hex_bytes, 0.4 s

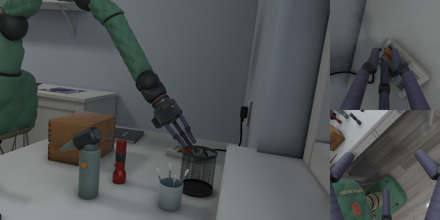R -921 -13 661, 69 60 -41, -49 -3 -87, 102. L 97 237 829, 61 70 -37, -75 36 -56, 24. Camera 289, 2 17 99, 100 -9 0

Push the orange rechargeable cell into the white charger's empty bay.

800800800800800800001800800800800800800FFF
